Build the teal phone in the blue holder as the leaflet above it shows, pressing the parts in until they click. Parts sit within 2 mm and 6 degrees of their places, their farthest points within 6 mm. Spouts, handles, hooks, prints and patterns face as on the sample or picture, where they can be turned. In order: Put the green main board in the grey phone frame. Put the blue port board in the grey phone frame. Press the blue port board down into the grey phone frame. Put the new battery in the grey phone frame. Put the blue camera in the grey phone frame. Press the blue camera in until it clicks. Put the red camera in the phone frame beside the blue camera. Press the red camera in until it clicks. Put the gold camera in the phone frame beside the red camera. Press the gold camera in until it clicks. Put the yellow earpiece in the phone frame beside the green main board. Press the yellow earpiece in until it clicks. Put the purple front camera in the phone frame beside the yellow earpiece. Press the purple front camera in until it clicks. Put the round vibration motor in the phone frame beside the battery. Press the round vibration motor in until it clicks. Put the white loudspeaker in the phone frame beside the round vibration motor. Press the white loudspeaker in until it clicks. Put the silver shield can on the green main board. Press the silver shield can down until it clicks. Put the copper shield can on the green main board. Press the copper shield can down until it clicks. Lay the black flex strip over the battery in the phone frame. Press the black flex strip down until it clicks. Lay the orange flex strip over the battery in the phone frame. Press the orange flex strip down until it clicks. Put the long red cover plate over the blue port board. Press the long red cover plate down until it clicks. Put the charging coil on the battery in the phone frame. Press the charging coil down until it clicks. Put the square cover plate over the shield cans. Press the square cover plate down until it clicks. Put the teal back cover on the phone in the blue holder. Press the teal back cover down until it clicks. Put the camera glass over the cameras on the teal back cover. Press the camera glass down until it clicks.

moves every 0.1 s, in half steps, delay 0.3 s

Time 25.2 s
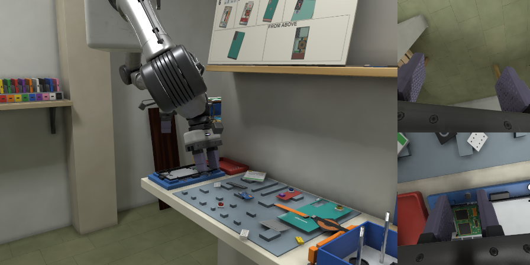C512 R511574467520594473420500440034e492507402 L468570588500600500488500599094e420511653

R500482500
R500480500
hold
hold
hold
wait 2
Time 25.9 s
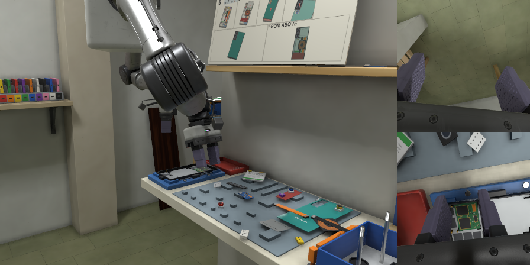C512 R511571467520594473420500440038e492507401 L468570588500600500488500599094e420511653

R504488495504508497500
R510480487507520494497
R516486475515536492500
R523496465521550488500
R526500459524556487500
R528502458526560488497
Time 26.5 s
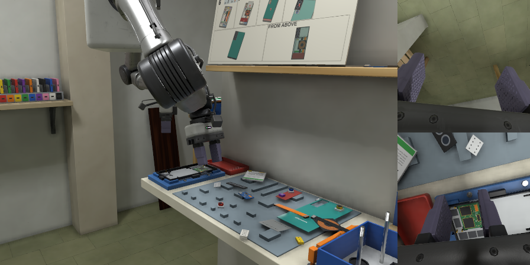C512 R513568464520595475412506453038e490503398 L469570588500600500488500599094e420511653

R528502458526562488500
R528500460525560490497
R528500460526560492500
R528502460528562493497
R528502458527562495500
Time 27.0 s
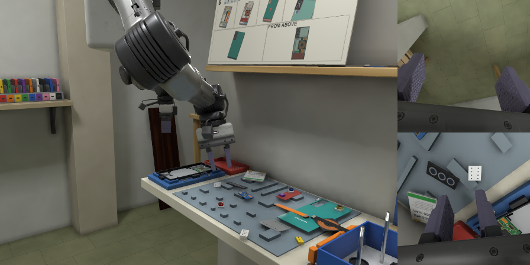C512 R521568453520597487403522511029e483493389 L468570588500600500488500599094e420511653

R528500458526562497497
R528500460525562498500
R527502462524560500497
R523502465523554502500
R522502468520546500500
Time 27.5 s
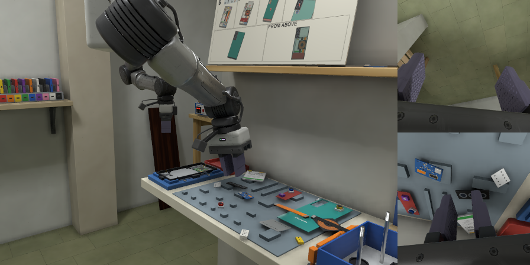C512 R529568442520598500429515568023e478484383 L468570588500600500488500599094e420511653

R516506476513532500500e501482494
R509508486508520502500e504490497
R504506495504510502500
R501504498502504501500
hold
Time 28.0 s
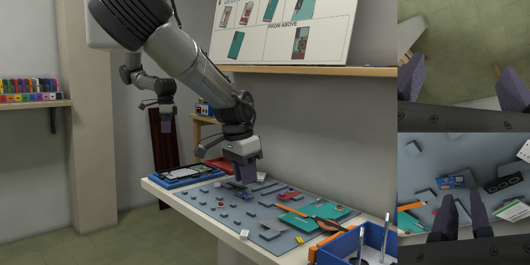C512 R534570434520598508459501591020e478479381 L468570588500600500488500599094e420511653

hold
R499512502500498500500
R497524501501496503500
R497526501
R500520500
